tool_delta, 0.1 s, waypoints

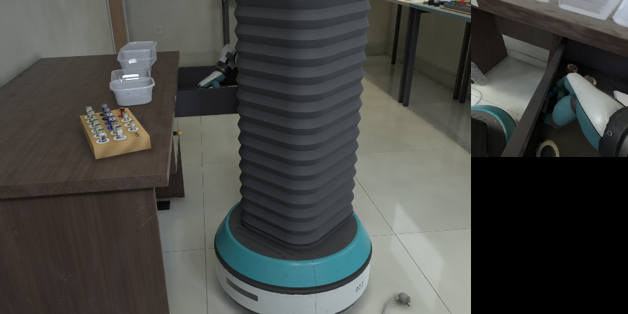R -118 544 1624, 4 90 -42, -99 0 -11, 25, tips 15 16 124, 15 69 126, 6 43 65, -10 41 58, -21 40 53. Base. Camera 1141, -1 42 91, 100 3 0

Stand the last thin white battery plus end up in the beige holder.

R505505456500497489486t500507500i501492499m500501498r500502499l500501499 B500500500
